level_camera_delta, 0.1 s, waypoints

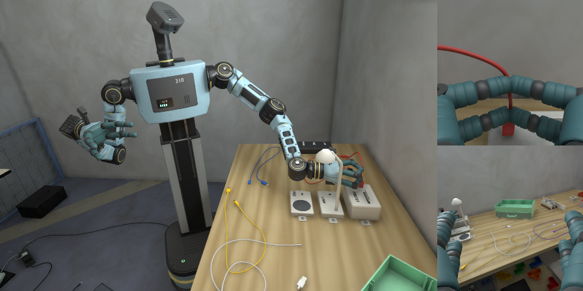R -338 275 682, 84 6 -54, -54 11 -83, 112, tips 19 -66 131, 19 66 131, -19 66 131, -19 -66 131. L 442 505 724, 95 1 -30, -30 -7 -95, 0, tips 19 5 108, 19 -5 107, -19 -6 109, -19 5 108. Base. Camera 617, -5 43 90, 99 11 0

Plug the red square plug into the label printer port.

R502500499500500501500 L501503500500500500500t500507500i500496499m500497497r500504498 B500500499
